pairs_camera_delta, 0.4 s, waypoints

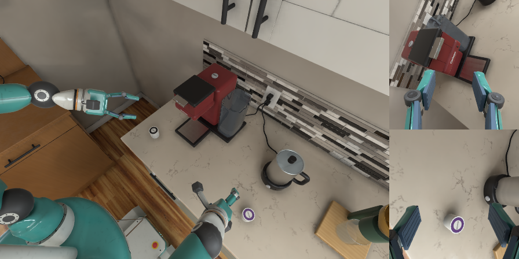R 96 234 629, 31 -3 95, 74 -62 -26, 87. L -205 -74 625, 86 8 51, -20 96 19, 50. Camera 822, -2 -55 -84

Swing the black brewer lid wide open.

R: position x=+31 y=+33 z=+14 rotation rx=+19.2 ry=+10.0 rz=+31.7 grip=-8 | L: position x=+41 y=+8 z=+30 rotation rx=-19.7 ry=+1.9 rz=-29.0 grip=-50
